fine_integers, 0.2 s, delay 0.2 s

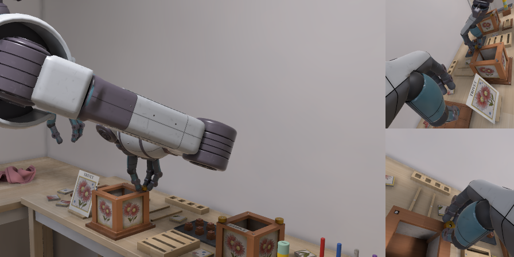R 546 134 152, 2 1 -100, 99 -10 2, 13, tips 22 42 153, 34 74 154, 9 76 154. L 434 475 271, 13 -12 -98, -71 68 -17, 36, tips 22 -30 153, 34 -86 155, 9 -86 154. Base. Camera -370 -1225 652, 63 76 -18, 77 -64 2
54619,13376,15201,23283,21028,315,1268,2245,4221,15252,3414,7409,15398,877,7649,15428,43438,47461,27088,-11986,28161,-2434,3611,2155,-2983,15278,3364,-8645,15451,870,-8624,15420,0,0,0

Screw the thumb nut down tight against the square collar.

54679,13345,15184,23933,19999,281,1,2176,6888,14247,3078,6092,14909,824,6241,14807,43461,47354,27108,-11985,28162,-2436,3640,2166,-2993,15296,3362,-8587,15456,867,-8646,15428,1,1,-1
